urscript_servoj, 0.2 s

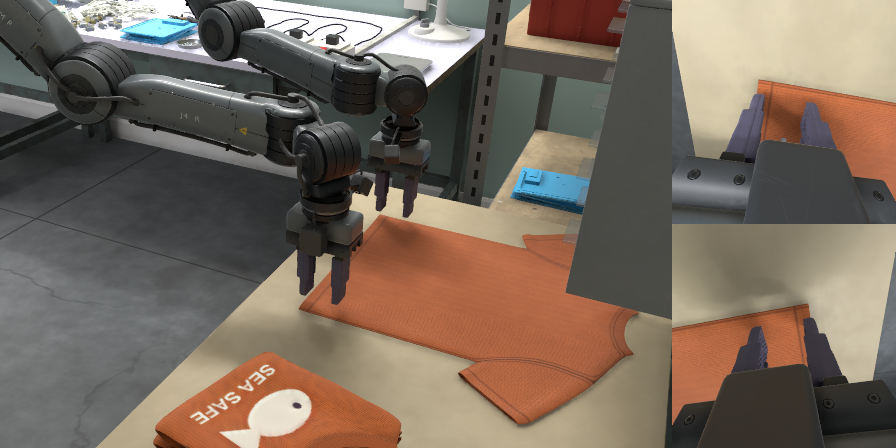R joints 38 -10 -10 49 41 -87 63, 613 -148 787, 0 0 -100, -100 0 0, 39. L joints 37 -9 -10 50 38 -88 66, 611 149 786, 0 0 -100, 100 0 0, 39. Torso joints 440. Base. Camera 974 -955 1366, -35 81 -47, 91 41 4
servoj([0.6641, -0.1744, -0.1739, 0.8534, 0.7070, -1.5251, 1.1072]) # right
rq_move(149) # right
servoj([0.6511, -0.1630, -0.1796, 0.8762, 0.6564, -1.5401, 1.1586]) # left
rq_move(149) # left
set_torso([0.440])
set_base([0.000, 0.000, 0.0000])

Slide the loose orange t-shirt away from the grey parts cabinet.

servoj([0.6657, -0.1784, -0.1631, 0.8396, 0.6989, -1.5101, 1.1096]) # right
servoj([0.6525, -0.1660, -0.1721, 0.8656, 0.6517, -1.5291, 1.1598]) # left
